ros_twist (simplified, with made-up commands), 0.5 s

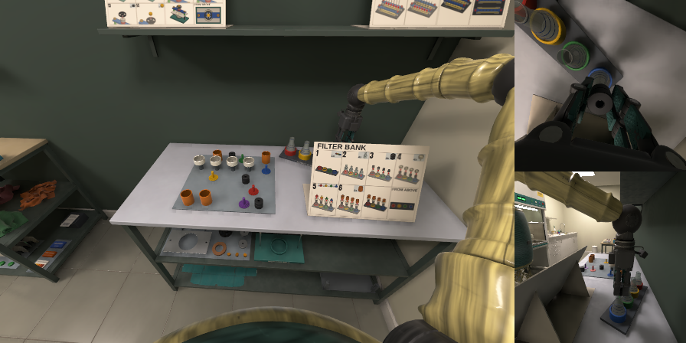R 817 -604 151, 0 0 -100, -20 -98 0, 34. Base. Head -13 40. Camera 133 -20 645, 75 -17 -64, -22 -98 0

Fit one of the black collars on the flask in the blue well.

twist: {linear: {x: -0.001, y: 0.004, z: -0.023}, angular: {x: 0.00, y: 0.00, z: 0.00}}
gripper: {position: 0.027}
cmd_vel: {linear: {x: 0.000, y: 0.000}, angular: {z: 0.000}}
head: {pan: 0.00, tilt: 0.00}
